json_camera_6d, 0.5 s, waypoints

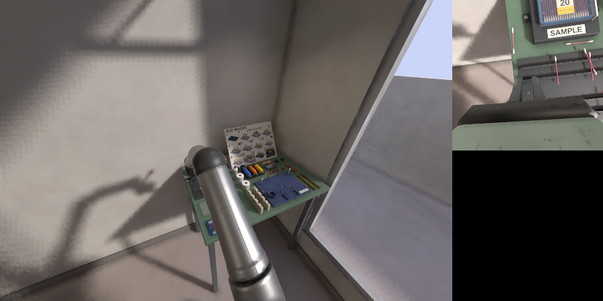R -210 188 956, -15 57 80, 93 -19 31, 18. Base. Camera 719, 0 -85 -53
{"arm": {"position": [-0.210, 0.188, 0.956], "rotation": [-0.337, -0.795, 0.505, 0.930, -0.195, 0.313], "gripper": 0.018}, "base": [0.000, 0.000, 0.000]}

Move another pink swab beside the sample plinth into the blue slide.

{"arm": {"position": [-0.277, 0.148, 1.028], "rotation": [-0.320, -0.787, 0.527, 0.937, -0.183, 0.296], "gripper": 0.018}, "base": [0.000, 0.000, 0.000]}
